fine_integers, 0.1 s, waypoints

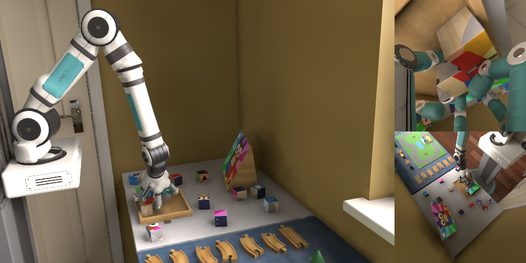R 406 64 49, 1 55 -84, 1 84 55, 51, tips 0 -48 146, 26 -8 108, 15 22 147, -15 22 147, -25 -8 108. Base. Camera 258 -1185 631, 24 93 -27, 96 -26 -6
40561,6351,4930,186,30075,8971,5135,0,-4784,14620,2587,-819,10834,1517,2183,14733,-1534,2173,14705,-2541,-823,10831,0,0,0

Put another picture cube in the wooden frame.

40474,6789,4930,189,30077,8972,5122,0,-4767,14622,2589,-843,10924,1495,2166,14732,-1465,2169,14700,-2550,-823,10823,-14,-1,2
